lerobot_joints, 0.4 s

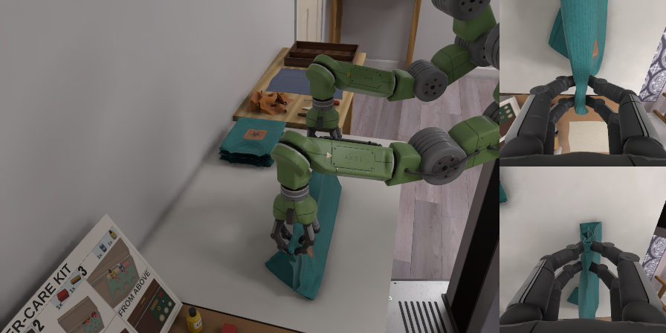R joints -13 -32 78 62 126 142 -27, 424 -115 156, -3 1 -100, -97 25 3, 2, tips 18 -1 147, 18 17 146, -18 12 146, -18 -5 147. L joints 11 -8 69 45 50 -135 25, 515 282 158, -1 0 -100, -97 26 1, 3, tips 19 10 144, 18 -10 144, -18 -11 144, -18 8 144. Torso joints 773. Base. Camera 538 1052 916, 8 -82 -57, -100 -6 -5
{"right_j1.pos": -12.8, "right_j2.pos": -32.0, "right_j3.pos": 78.2, "right_j4.pos": 62.3, "right_j5.pos": 125.8, "right_j6.pos": 141.7, "right_j7.pos": -27.3, "right_grip.pos": 1, "right_thumb_x.pos": 18.2, "right_thumb_y.pos": -0.8, "right_thumb_z.pos": 146.5, "right_index_x.pos": 18.4, "right_index_y.pos": 16.9, "right_index_z.pos": 146.3, "right_middle_x.pos": -18.4, "right_middle_y.pos": 12.5, "right_middle_z.pos": 146.3, "right_ring_x.pos": -18.4, "right_ring_y.pos": -5.4, "right_ring_z.pos": 146.8, "left_j1.pos": 10.8, "left_j2.pos": -8.1, "left_j3.pos": 68.9, "left_j4.pos": 45.2, "left_j5.pos": 50.2, "left_j6.pos": -135.3, "left_j7.pos": 24.7, "left_grip.pos": 3, "left_thumb_x.pos": 18.8, "left_thumb_y.pos": 9.7, "left_thumb_z.pos": 144.0, "left_index_x.pos": 18.4, "left_index_y.pos": -9.5, "left_index_z.pos": 144.2, "left_middle_x.pos": -18.4, "left_middle_y.pos": -10.6, "left_middle_z.pos": 144.4, "left_ring_x.pos": -18.4, "left_ring_y.pos": 7.5, "left_ring_z.pos": 144.0, "t1.pos": 772.9, "forward.pos": 0.0, "left.pos": 0.0, "turn_left.pos": 0.0}

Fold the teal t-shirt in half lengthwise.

{"right_j1.pos": -11.3, "right_j2.pos": -26.5, "right_j3.pos": 75.1, "right_j4.pos": 57.7, "right_j5.pos": 127.1, "right_j6.pos": 140.7, "right_j7.pos": -27.9, "right_grip.pos": 0, "right_thumb_x.pos": 18.3, "right_thumb_y.pos": 32.1, "right_thumb_z.pos": 121.6, "right_index_x.pos": 18.4, "right_index_y.pos": -30.8, "right_index_z.pos": 112.7, "right_middle_x.pos": -18.4, "right_middle_y.pos": -34.3, "right_middle_z.pos": 111.4, "right_ring_x.pos": -18.4, "right_ring_y.pos": 39.3, "right_ring_z.pos": 108.2, "left_j1.pos": 10.0, "left_j2.pos": -3.4, "left_j3.pos": 64.7, "left_j4.pos": 42.4, "left_j5.pos": 48.4, "left_j6.pos": -132.9, "left_j7.pos": 23.9, "left_grip.pos": 0, "left_thumb_x.pos": 18.5, "left_thumb_y.pos": -18.1, "left_thumb_z.pos": 125.7, "left_index_x.pos": 18.4, "left_index_y.pos": 30.5, "left_index_z.pos": 114.4, "left_middle_x.pos": -18.4, "left_middle_y.pos": 29.9, "left_middle_z.pos": 114.7, "left_ring_x.pos": -18.4, "left_ring_y.pos": -32.0, "left_ring_z.pos": 113.4, "t1.pos": 772.9, "forward.pos": 0.0, "left.pos": 0.0, "turn_left.pos": 0.0}
